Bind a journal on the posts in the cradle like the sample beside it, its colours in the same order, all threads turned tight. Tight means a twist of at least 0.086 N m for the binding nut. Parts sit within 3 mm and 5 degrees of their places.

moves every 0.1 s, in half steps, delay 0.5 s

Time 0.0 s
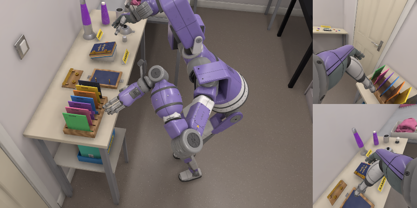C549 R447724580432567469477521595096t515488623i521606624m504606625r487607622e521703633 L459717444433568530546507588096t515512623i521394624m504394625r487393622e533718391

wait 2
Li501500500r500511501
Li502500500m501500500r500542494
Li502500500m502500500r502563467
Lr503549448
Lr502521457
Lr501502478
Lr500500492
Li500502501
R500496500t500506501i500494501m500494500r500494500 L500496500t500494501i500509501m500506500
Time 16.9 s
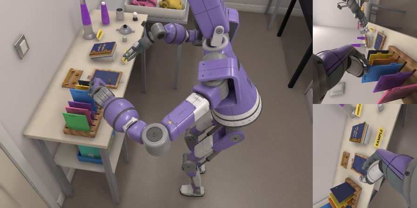C549 R462744548427530438471569567022t515528624i521565626m504565625r488566622e566744587 L427733472429566524476509403000t516460624i528448625m505446625r490458556e504699384

R485470475529504522500 L505464587502480476500
R485470474531504523500 L505476600502478474500i491516492m500517490
R487470475531504523500 L503482602501476472500e454458588
R487470475531504523500 L503484602503476472500e460458592
R487472475529504522500 L503488594503476472500e468466591
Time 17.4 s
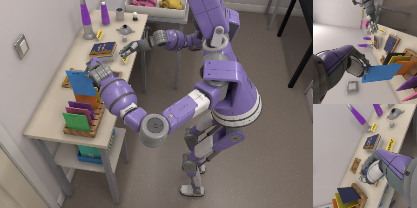C549 R458736541419530449462539584022t515528624i521565626m504565625r488566622e560749581 L429706477432570521480511403000t516460624i528448625m505446625r490457556e499687390

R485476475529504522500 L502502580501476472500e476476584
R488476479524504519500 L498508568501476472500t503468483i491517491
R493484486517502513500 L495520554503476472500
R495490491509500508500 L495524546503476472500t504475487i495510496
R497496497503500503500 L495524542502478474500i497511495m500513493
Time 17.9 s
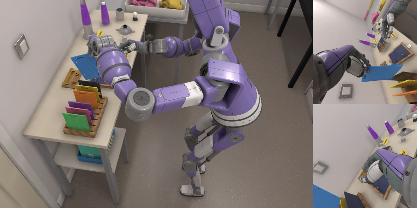C549 R454728535412525460461506592022t515528624i521565626m504565625r488566622e554752574 L430701503449585510504514401000t516461624i528449624m506446625r490457556e487677413

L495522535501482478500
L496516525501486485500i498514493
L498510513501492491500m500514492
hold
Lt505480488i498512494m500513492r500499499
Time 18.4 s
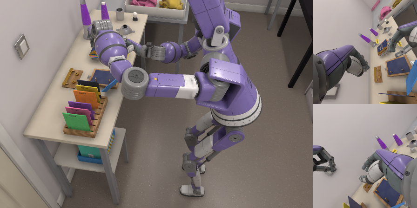C549 R452723531408520466463487592022t515528624i521565626m504565625r488566622e551753571 L430705518472596503529511405000t514451621i522451624m505450624r490457556e484675431

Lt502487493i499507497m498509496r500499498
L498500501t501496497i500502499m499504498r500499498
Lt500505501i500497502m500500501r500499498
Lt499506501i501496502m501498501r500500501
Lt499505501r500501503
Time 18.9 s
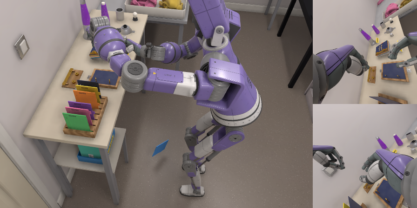C549 R452723531408520466463487592022t515528624i521565626m504565625r488566622e551753571 L430708523481598501538509408000t515451621i523451624m507449624r490457555e483675436

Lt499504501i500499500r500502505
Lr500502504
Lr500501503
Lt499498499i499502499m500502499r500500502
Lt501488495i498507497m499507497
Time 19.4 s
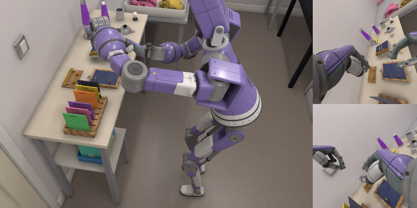C549 R452723531408520466463487592022t515528624i521565626m504565625r488566622e551753571 L430708523481598502538509408000t515455621i525448626m505449625r490456554e483676436

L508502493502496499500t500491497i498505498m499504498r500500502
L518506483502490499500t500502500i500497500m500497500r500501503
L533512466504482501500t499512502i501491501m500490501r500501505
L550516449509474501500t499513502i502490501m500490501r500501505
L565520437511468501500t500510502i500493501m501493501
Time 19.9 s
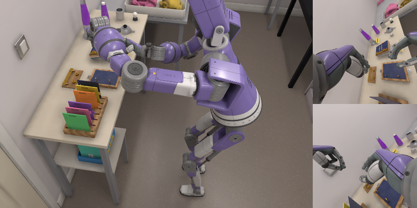C549 R452723531408520466463487592022t515528624i521565626m504565625r488566622e551753571 L430708523481598502538509408000t514456621i524449625m505449625r490458560e483676436

L570522434510464499500i499497500r500500501
L571522436510464499500t501501501
L572522433510462499500m501500500e525504430
L572524431512462498500e527506436
L572522433512462498500t501499501
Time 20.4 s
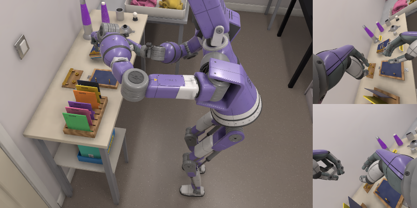C549 R452723531408520466463487592022t515528624i521565626m504565625r488566622e551752571 L440712513480598504554514417012t513467623i525440626m504439626r490460566e485675420

L572524433510462499500
L568524434508464499500m500501499
L570530438508466499500
L556530453506474498500
L528520478501486497500e502504495
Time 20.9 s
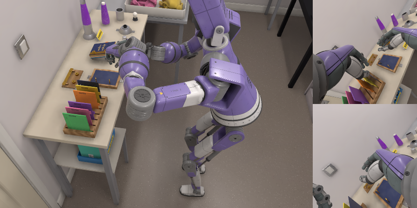C549 R452723531408520466463487592022t515528624i521565626m504565625r488566622e552752571 L459717495478597507578522442014t514468624i524439626m506439626r490460566e492678401

hold
L501502502
hold
hold
B500499502
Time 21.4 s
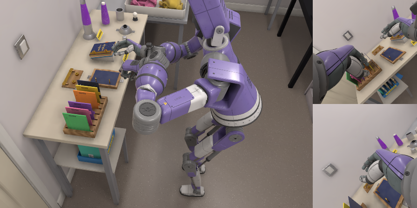C549 R452723531408520466463487592022t515528624i521565626m504565625r488566622e552752571 L473723482476597508590526464013t515467625i524439626m506440625r490460566e496682394

B498498507
B497496514
B495495522
B494493529
B493491536
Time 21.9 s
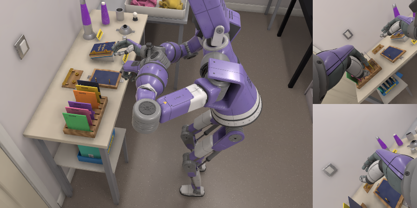C549 R452723531408520466463487592022t515528624i521565626m504565625r488566622e551752571 L473724482476597508590525465013t515467625i524439626m506440625r490460566e496681395

B492489542
B490487548
B489485554
B488484559
B487483563
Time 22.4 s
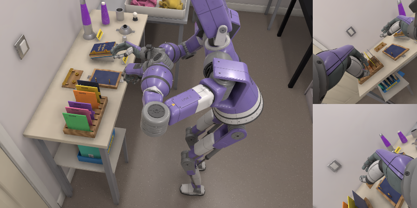C549 R451723522411520458455487588022t515528624i521565626m504565625r488566622e547752571 L477724476476597505593525472013t515467625i524439626m506440625r490460566e507681391

B487482568
B486480574
B485479578
B485479579
B484478581
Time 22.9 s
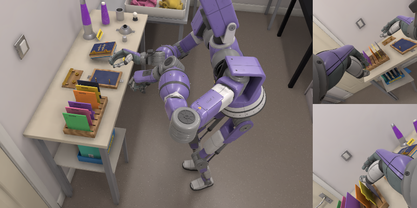C549 R452723503422520441438487578022t515528624i521565626m504565625r488566622e537752570 L487724463475597501596525491013t515467625i524439626m506440625r490460566e533681385

B484477584
B483477587
B483476588
B483477586
B484476587
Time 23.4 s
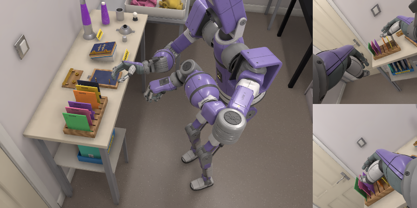C549 R461723477441520422419487557022t515528624i521565626m504565625r488566622e523752565 L505724448476597494595525519013t515467625i524439626m506440625r490460566e571681386

B484477586
B484477584
B484477585
B484478582
B484479579
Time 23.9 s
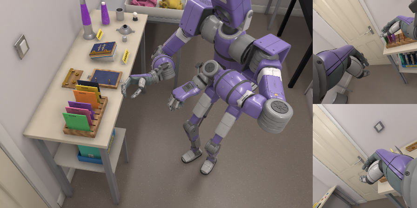C549 R479723452469520407405487529022t515528624i521565626m504565625r488566622e510752555 L530724438479597486584525548013t515467625i524439626m506440625r490460566e613681401

B486480573
L499500498 B487481570
B487483565
B488484561
B489486555
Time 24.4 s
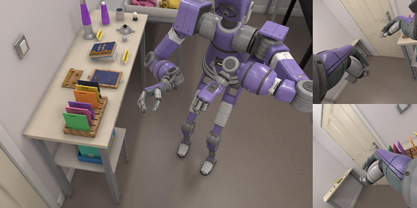C549 R504723433501520402401487496022t515528624i521565626m504565625r488566622e501752542 L557723437485597480564525573013t515467625i524439626m506440625r490460566e645681426

B490487549
B491488543
B492490538
B494492531
B495494524
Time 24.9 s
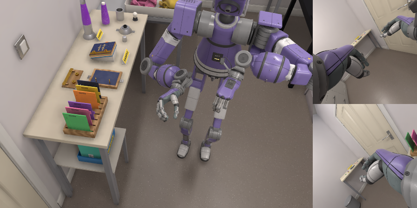C549 R523723426521520404404487476022t515528624i521565626m504565625r488566622e497752530 L574723441489597477548525584013t515467625i524439626m506440625r490460566e664681451

B497496517
B498497511
hold
hold
hold
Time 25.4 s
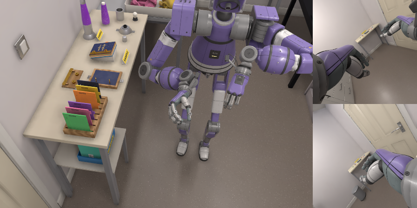C549 R535723424534520408408487464022t515528624i521565626m504565625r488566622e496752524 L584723445492597476536525590013t515467625i524439626m506440625r490460566e672681467

hold
hold
hold
R500504500 L500504500
R500510500e500510500 L500512500502500499500e499512496
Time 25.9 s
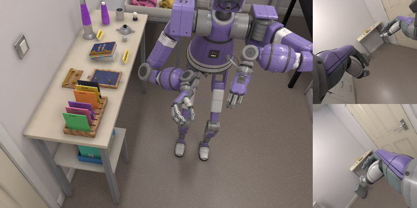C549 R537723423535520409409487462022t515528624i521565626m504565625r488566622e495752523 L585723445493597476534525591013t515467625i524439626m506440625r490460566e673681469

R500520500e499520498 L499526498e499524492
R500526500502500499500e501530496 L499540498506500500500e499536490
R500528500e502536493 L499552498508500499500e498544488
R500534500e502544493 L501566497508500499500e497556486
R500540500e502550493 L499572498508500499500e497564486
R500546500e502554495 L500580500510500499500e497570486
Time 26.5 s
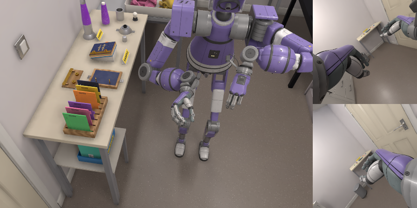C549 R537726423535520409409487462022t515528624i521565626m504565625r488566622e495754523 L585727445493597477534524591013t515467625i524439626m506440625r490460566e673684468

R500550500e502554499 L501586502510500499500e498574488
R500554500e503554503 L501592502510500499500e499576490
R502550499e503552501 L501582502508500499500e499570490
R500544500e503550497 L501568502508500497500e499562492
R500542500e501548497 L501562502506500498500e499558492
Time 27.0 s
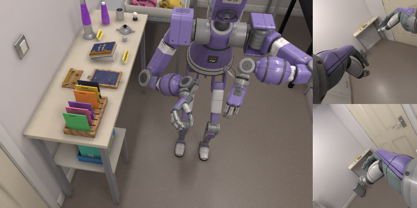C549 R537736423535521409409488462022t515528624i521565626m504565625r488566622e496766522 L585744445494599485535516592013t515467625i524439626m506440625r490460566e672699465

R500542500e502546499 L501560502506500500500e500556494
R500540500e501544497 L499556503e500552494
R500540500e501542497 L501552502504500499500e498550494
R500542500e500542500 L501556502506500498500e498550494
R500542500e500542500 L501556502e501550496
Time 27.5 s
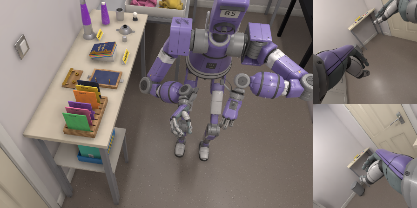C549 R537749423535521409409487462022t515528624i521565626m504565625r488566622e496780522 L585765446495600493535508593013t515467625i524439626m506440625r490460566e672717462

R500540500e502542499 L501552502504500501500e501548496
R500542500e501542502 L501550502504500501500e501548496
R500542500e501542502 L500550500504500499500e498548494
R500540500e500542500 L500550500504500499500e498548494
R500540500e501542497 L500552500504500499500e498548494
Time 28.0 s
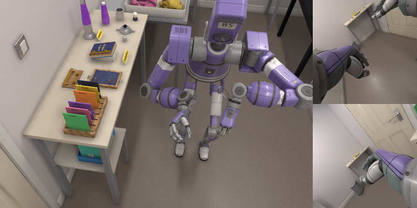C549 R537760423536521409409487462022t515528624i521565626m504565625r488566622e496791522 L585780447496600497535504594013t515467625i524439626m506440625r490460566e672730461

R500540500e499542498 L500550500504500501500e500546494
R499546498e500544500 L500556500504500501500e500550494
R499546498e500546500 L500556500504500499500e497552492
R500544500e501544502 L500556500504500499500e497554492
R500544500e500544500 L500556500504500501500e497552492
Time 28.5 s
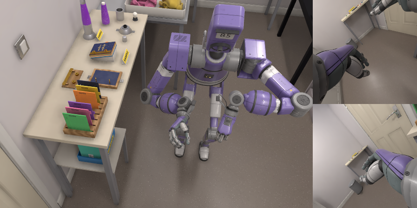C549 R537770423536520409409487462022t515528624i521565626m504565625r488566622e496802522 L585793447496600501535500594013t515467625i524439626m506440625r490460566e671743459

R500542500e501544497 L500552500504500501500e499550492
R500544500e501546497 L499556498506500498500e499552492
R500544500e501546497 L499556498506500498500e497554491
R499544498e501546497 L499558498504500501500e499554492
R499542498e501548496 L500558500504500501500e499554492
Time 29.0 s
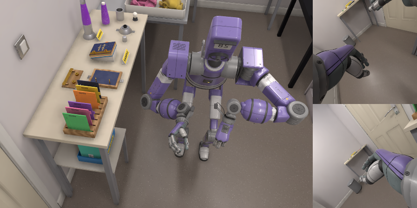C549 R537782423536520409409487462022t515528624i521565626m504565625r488566622e496814522 L585808447497600505535497594013t515467625i524439626m506440625r490460566e671757458

R500542500e500546494 L499558498504500499500e499554490
R499548498e499548496 L499558498504500499500e499556490
R501554496502500499500e501548496 L499558498506500498500e499556490
R500556494504500501500e501548496 L501558497506500500500e499556490
R500564494506500500500e501550497 L499562496506500500500e499558490
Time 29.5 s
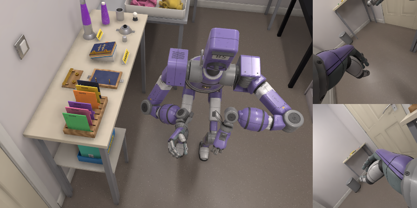C549 R537794423536521409409487462022t515528624i521565626m504565625r488566622e497826521 L585823447497599510535492593013t515467625i524439626m506440625r490460566e671771455

R500566494e500550500 L499562498e499558490
R500566494504500499500e500550500 L499560498504500499500e498556488
R497564492506500498500e499550498 L501560497504500499500e499556490
R497560492e499548496 L501556496504500501500e499554490
R499564492504500501500e499550496 L499558496506500500500e499558490
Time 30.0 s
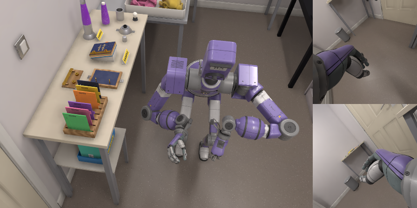C549 R537808422535523409409488461022t515528624i521565626m504565625r488566622e497839520 L585838447498599514535487593013t515467625i524439626m506440625r490460566e671786453

R500562494504500501500e501550496 L499556496e498556488
R500552494504500499500e501548491 L499548498504500499500e497550486
R501540496504500499500e500544487 L501538497e497544486
R499532496e499534490 L499530498502500499500e499534490
R499522496e499520496 L499522498e500522494
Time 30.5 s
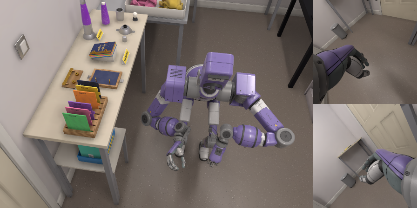C549 R537825420536526410408491461022t515528624i521565626m504565625r488566622e496852519 L585854446498598518535483592013t515467625i524439626m506440625r490460566e670801450

R499512498e500510500 L499512498e499510498
R500506500
L500502500
hold
hold
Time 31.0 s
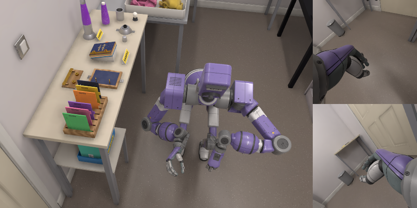C549 R536836419536528411408492461022t515528624i521565626m504565625r488566622e496862517 L585864446499598520535481592013t515467625i524439626m506440625r490460566e670811447

R499506498 L500506500e501518504
R499518498e499514498 L495506487491510492500e483608525
R499534498e499530498 L496526489497504499500e475692562
R501548497e501542502 L502558499510494503500e486674564
R501552497e501542504 L507566502e496600533
R500550500e500538506 L501552497502498499500e499554504
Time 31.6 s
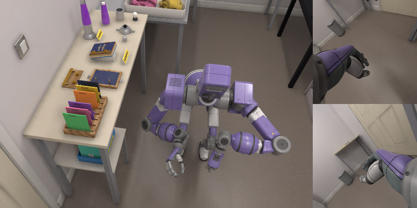C549 R536837419536528411408492461022t515528624i521565626m504565625r488566622e496863517 L585864446499598520535481592013t515467625i524439626m506440625r490460566e670812447

R501544502e498534505 L501536496e498538494
R501530504e498528501 L499522496e497528491
R499514503e498514501 L499508498
hold
R500500500
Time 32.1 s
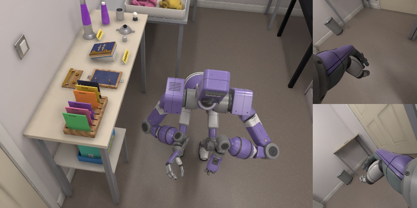C549 R536848418536528411408492461022t515528624i521565626m504565625r488566622e496872518 L585876444499597522535479591013t515467625i524439626m506440625r490460566e667845457

hold
hold
R500502500
R497514499504500501500
R490546497511504502500e508504518
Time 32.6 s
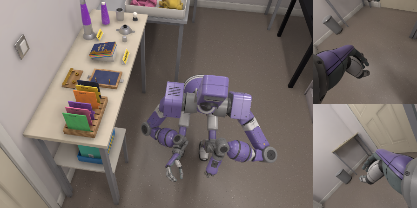C549 R536852419536528411408492461022t515528624i521565626m504565625r488566622e496875519 L585878444499597522535479592013t515467625i524439626m506440625r490460566e666849455

R480588498522508501500e517506537
R469634508532510502500e523506555
R458678527545512502500e528504571
R449712555553516501500e535500583
R439736595559518499500e541490594
R432756646567520498500e546482603
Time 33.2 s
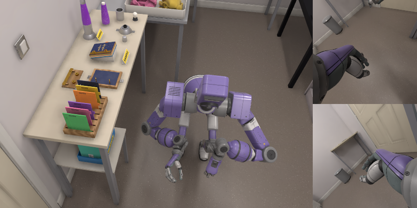C549 R535859418534533412408493462022t515528624i521565626m504565625r488566622e497876522 L585879444499597522535479592013t515467625i524439626m506440625r490460566e667849455

R432752697571522499500e546472605
R436728738571524497500e544464599
R445692766568524496500e542458591
R456646771563522498500e539454582
R466606763556520498500e532454569
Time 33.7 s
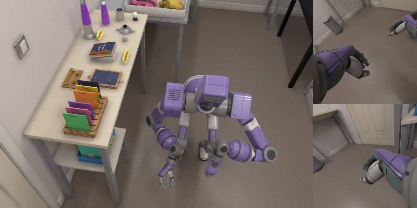C549 R522912434524569432404508474022t515528624i521565626m504565625r488566622e506874545 L585878444499597522535479592013t515467625i524439626m506440625r490460566e667849455

R477566722544516498500e526460552
R486538670534512499500
R493516602521508499500
R497504541509504501500
hold
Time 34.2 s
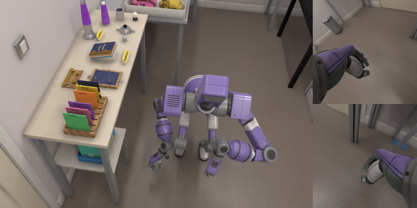C549 R507964501517596479402518502022t515528624i521565626m504565625r488566622e516863568 L585879444499597522535479592013t515467625i524439626m506440625r490460566e667849456

hold
hold
hold
hold
hold
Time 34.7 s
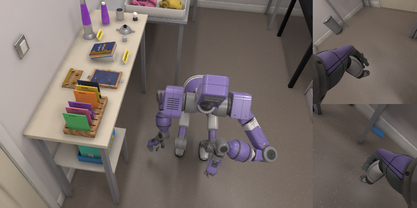C549 R504972533517598497403517514022t515528624i521565626m504565625r488566622e519859574 L585879444499597522535479592013t515467625i524439626m506440625r490460566e667849456

R499500498
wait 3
Rt503501500i500503500m500501500
Rt524510498i501522501m500512503r500504501
Rt545530487i503551492m499540504r498522503
Rt546547471i504561481m500569490r496552495
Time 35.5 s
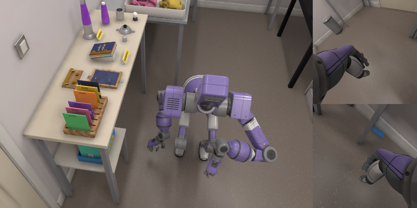C549 R504972532517599497403517514022t515528624i521565626m504565625r488566622e519859573 L585879444499597522535479592013t515467625i524439626m506440625r490460566e667849456

Rt523556459i504548475m501563480r496563482
Rt498547462m501544473r497552473
Rt487528478i501510491
Ri501507493m500509491
Rt494504498m500502498
Rt497502500m500501500 B499499500
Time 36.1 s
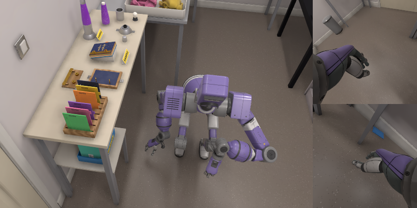C549 R504972532517599497402517514038t570584589i526634606m504639615r483627613e519859573 L585879444499597522535479592013t515467625i524439626m506440625r490460566e667849456

Rm500501500 B497495500
B493490499
Rt501500500 B488483499
Rt500500499 B484477499
Rt501500499 B481473499
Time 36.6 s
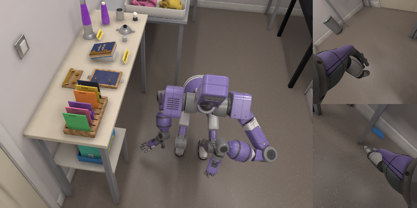C549 R504972532517599497402517514030t556603575i527643597m504653602r482644598e519859574 L585879444499597522535479592013t515467625i524439626m506440625r490460566e666849456

Rt499501500 B478469498
B476466498
Rt501500500 B474464498
Rt499501500 B473463499
B473463499
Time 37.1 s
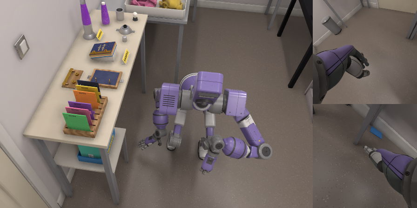C549 R495972540517599497403517514030t557603574i527644597m504654602r482644598e511859581 L576879451499597522535479591013t515467625i524439626m506440625r490460566e658849463

Rt501500500 B475464498
Rt498501500 B477467498
Rt499500500 B479470499
Rt501499500 B481474499
Rt501500500 B485478499
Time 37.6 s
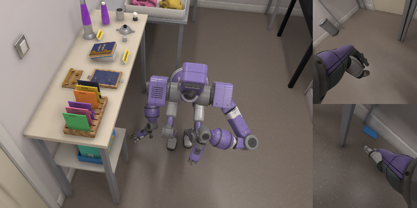C549 R478972557517599497403517515030t557604574i527644597m504654602r482644598e494859598 L559879468499597522535479591013t515467625i524439626m506440625r490460566e640849479

Rt499500500 B489484499
Rt499501500 B492489499
hold
hold
hold
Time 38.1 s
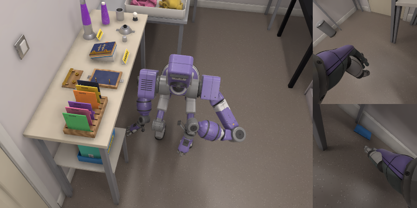C549 R465972570517599497403517515030t557603574i527644597m504654602r482644598e481859611 L544878480500598522536479591013t515467625i524439626m506440625r490460566e626849491

hold
hold
R489502498499500498500
R474506492
R453512486501498496500
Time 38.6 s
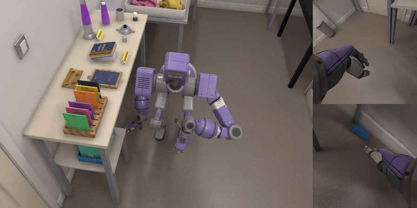C549 R462972572517599497403517516030t556604574i527644597m504654602r482644598e478859613 L542879482500597522536479591013t515467625i524439626m506440625r490460566e624849493

R439518483499496492500
R426520483499496490500
R421520480499496490500e429506465
R423520478501496491500
R423520478501498491500
